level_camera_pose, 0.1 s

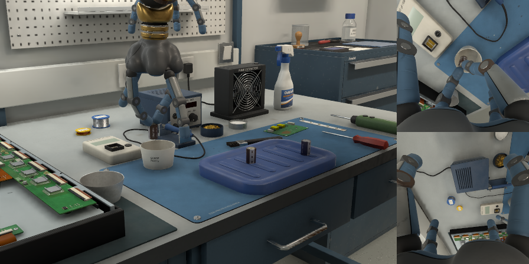R -95 78 1396, 0 100 0, -24 0 -97, 195, tips 0 -110 179, 109 0 179, 0 109 179, -109 0 179. L -105 255 1016, -6 100 6, 76 0 65, 2, tips 0 10 179, 128 0 172, 0 -12 179, -116 0 177. Camera 1168, 0 27 96, 100 1 0
R476519599500600500476500403195t500500500i500500500m500500500r500500500 L474564504494600506576500565002t500500500i500500500m500500500r500500500

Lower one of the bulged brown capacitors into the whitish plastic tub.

R476520599 L474565504494600506576500565000t500492495i501500499m501513493
